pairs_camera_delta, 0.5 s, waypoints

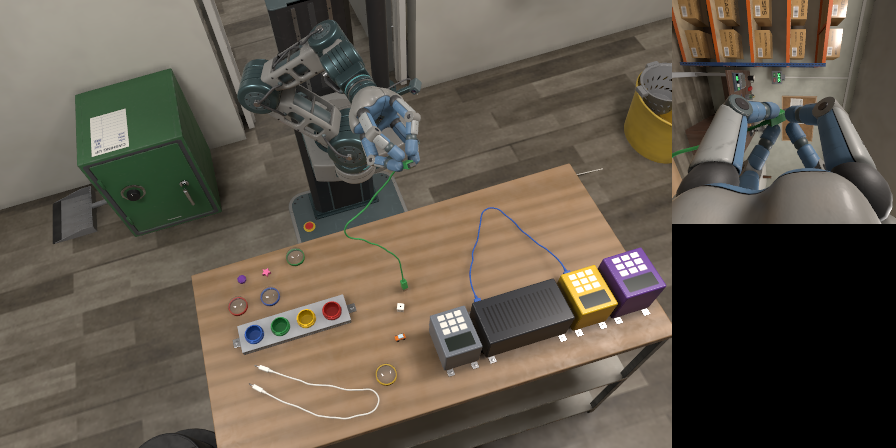R 122 -122 1031, 42 77 -48, -71 -6 -71, 19, tips 0 -21 157, 15 0 154, 0 17 154, -21 0 156. Base. Camera 2186, -12 -52 -84

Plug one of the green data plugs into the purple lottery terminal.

position x=+87 y=+3 z=+61 rotation rx=+4.8 ry=-2.5 rz=+0.4 grip=-6 thumb thumb_x=+0 thumb_y=+4 thumb_z=-1 index index_x=-1 index_y=+0 index_z=+0 middle middle_x=+0 middle_y=-1 middle_z=+0 ring ring_x=+6 ring_y=-1 ring_z=-2 | base forward=+0 left=+0 turn_left=+0.0
